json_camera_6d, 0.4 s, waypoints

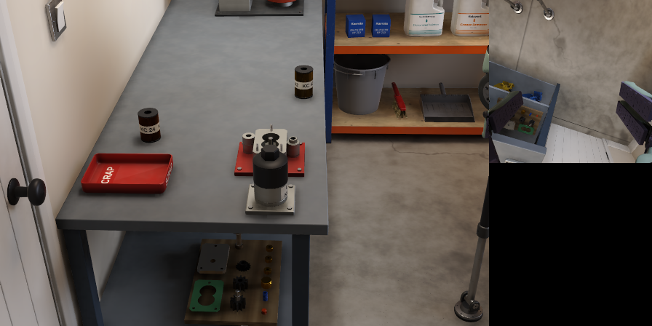R 539 -23 1438, 3 85 52, 30 49 -82, 120. Base. Camera 916, -4 -85 -52
{"arm": {"position": [0.539, -0.023, 1.438], "rotation": [0.953, -0.184, 0.239, 0.300, 0.490, -0.819], "gripper": 0.120}, "base": [0.000, 0.000, 0.000]}

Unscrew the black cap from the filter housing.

{"arm": {"position": [0.537, -0.022, 1.438], "rotation": [0.953, -0.186, 0.237, 0.299, 0.490, -0.819], "gripper": 0.120}, "base": [0.080, -0.007, 0.000]}
